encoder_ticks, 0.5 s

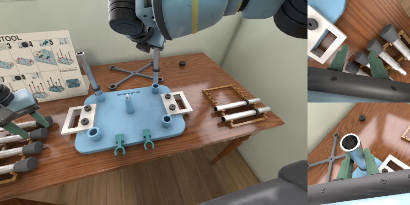R joints 156 12 -114 83 73 -91 -71, 676 -139 255, 60 -49 -64, -66 -75 -3, 24. L joints 131 57 -89 106 -86 94 -102, 517 299 109, -1 0 -100, -48 88 0, 45. Torso joints 246. Base. Camera 239 -18 444, 66 -16 -74, -24 -97 0
3827,2179,746,2990,2873,1015,1237,24,3533,2693,1037,3257,1069,3116,891,45,246,0,0,2048

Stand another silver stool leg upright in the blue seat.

3812,2179,755,2996,2854,1014,1212,0,3533,2693,1037,3257,1069,3116,891,45,246,0,0,2048
